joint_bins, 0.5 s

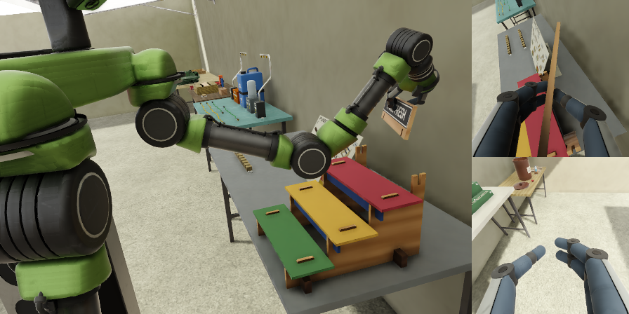R joints 83 6 137 59 -100 79, 276 -650 273, 43 -70 -57, -85 -52 0, 14, tips 0 -16 146, 12 15 147, -12 15 147. L joints 8 62 78 -25 -100 130, 711 460 447, -13 72 -68, 95 -9 -28, 2, tips 0 10 144, 12 -10 146, -12 -9 146. Torso joints 518. Base. Camera 377 -541 692, -16 93 -35, 99 12 -12

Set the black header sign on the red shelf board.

128 128 128 128 128 128 29 128 128 128 128 128 128 128 128 128 125 122 125 97 140 161 0 128 128 128 128 128 128 128 128 128 128 128 128 128
